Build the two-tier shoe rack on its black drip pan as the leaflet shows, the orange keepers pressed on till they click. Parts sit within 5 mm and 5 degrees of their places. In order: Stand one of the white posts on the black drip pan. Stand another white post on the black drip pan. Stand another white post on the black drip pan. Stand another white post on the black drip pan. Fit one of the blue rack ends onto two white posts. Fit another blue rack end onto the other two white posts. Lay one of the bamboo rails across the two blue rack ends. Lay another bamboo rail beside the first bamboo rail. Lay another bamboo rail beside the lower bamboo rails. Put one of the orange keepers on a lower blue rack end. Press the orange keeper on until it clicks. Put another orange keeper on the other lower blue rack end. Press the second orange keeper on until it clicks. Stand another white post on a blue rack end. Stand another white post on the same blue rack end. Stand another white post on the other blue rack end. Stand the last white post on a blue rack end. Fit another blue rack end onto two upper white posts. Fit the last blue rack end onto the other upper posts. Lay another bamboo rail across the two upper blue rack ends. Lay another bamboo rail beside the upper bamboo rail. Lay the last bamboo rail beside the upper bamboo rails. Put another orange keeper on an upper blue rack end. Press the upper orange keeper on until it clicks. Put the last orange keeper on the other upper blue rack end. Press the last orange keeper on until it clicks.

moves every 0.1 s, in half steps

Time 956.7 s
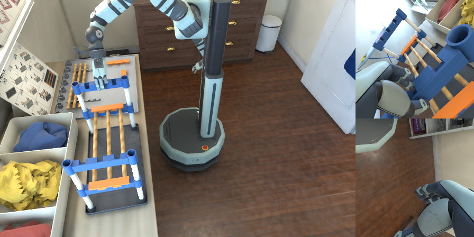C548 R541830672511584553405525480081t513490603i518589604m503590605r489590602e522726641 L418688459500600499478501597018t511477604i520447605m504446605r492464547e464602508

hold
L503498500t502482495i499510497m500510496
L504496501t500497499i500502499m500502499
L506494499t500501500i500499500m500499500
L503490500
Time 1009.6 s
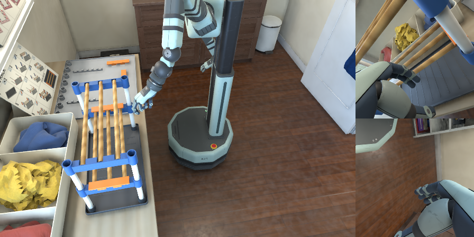C548 R558830675511584553405525480081t513490603i518589604m503590605r489590602e538726645 L462707444501600500586500552046t513490605i520432605m505432605r492466555e497602492

L531596554500480500500
L531598554502480501500
L530598551502480501500
L532598552500478500500
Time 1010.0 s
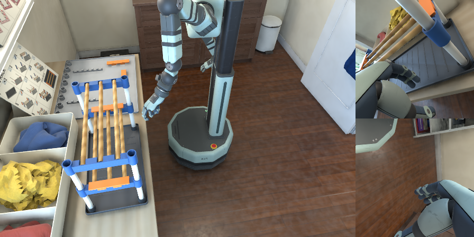C548 R558830675511584553405525480081t513490603i518589604m503590605r489590602e539726645 L469730456500600500576500565046t513490605i520432605m505432605r492466555e491612486

L530592551500480500500
L527584549499482502500
L522566539499486502500
L515546526500490500500
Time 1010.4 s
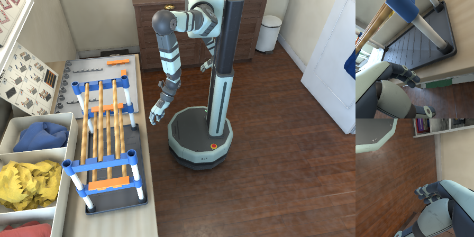C548 R558830675511584553405525480081t513490603i518589604m503590605r489590602e539726645 L474745464500600500568500573046t513490605i520432605m505432605r492466555e485627479

L508524515
hold
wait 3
L500498500
hold
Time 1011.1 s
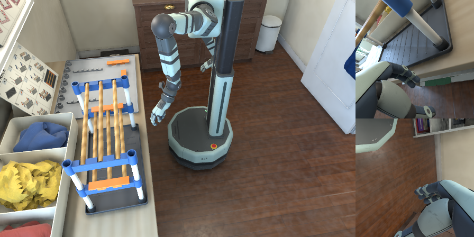C548 R558830675511584553405525480081t513490603i518589604m503590605r489590602e539726645 L475748466500600500566500575046t513490605i520432605m505432605r492466555e484631479

L500500500
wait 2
L500498503
hold
B500499494
B500496482
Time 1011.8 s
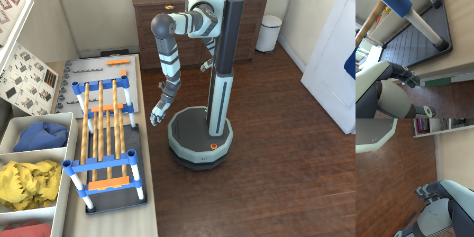C548 R558830675511584553405525480081t513490603i518589604m503590605r489590602e539726645 L474748466500600500567500574046t513490605i520432605m505432605r492466555e484631479

B500493469
B501490457
B501488446
B501486436
